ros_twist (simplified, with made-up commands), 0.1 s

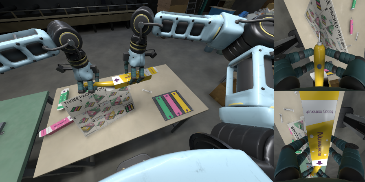R 447 -120 1270, 5 18 -98, -100 -4 -5, 46, tips 19 -31 131, 19 31 131, -19 31 131, -19 -31 131. L 468 66 1244, 5 1 -100, 96 -28 5, 20, tips 19 18 109, 19 -18 108, -19 -18 108, -19 18 108. Base. Head -20 50. Camera 127 -27 1566, 60 -22 -77, -34 -94 0

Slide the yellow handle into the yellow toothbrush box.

right_twist: {linear: {x: 0.000, y: 0.000, z: 0.000}, angular: {x: 0.00, y: 0.00, z: 0.00}}
right_gripper: {position: 0.031}
right_thumb: {thumb_x: 0.000, thumb_y: 0.000, thumb_z: 0.000}
right_index: {index_x: 0.000, index_y: 0.000, index_z: 0.000}
right_middle: {middle_x: 0.000, middle_y: 0.000, middle_z: 0.000}
right_ring: {ring_x: 0.000, ring_y: 0.000, ring_z: 0.000}
left_twist: {linear: {x: -0.058, y: -0.099, z: -0.005}, angular: {x: -0.02, y: -0.01, z: 0.50}}
left_gripper: {position: 0.005}
left_thumb: {thumb_x: 0.000, thumb_y: 0.000, thumb_z: 0.000}
left_index: {index_x: 0.000, index_y: 0.000, index_z: 0.000}
left_middle: {middle_x: 0.000, middle_y: 0.000, middle_z: 0.000}
left_ring: {ring_x: 0.000, ring_y: 0.000, ring_z: 0.000}
cmd_vel: {linear: {x: 0.000, y: 0.000}, angular: {z: 0.00}}
head: {pan: 0.00, tilt: 0.00}
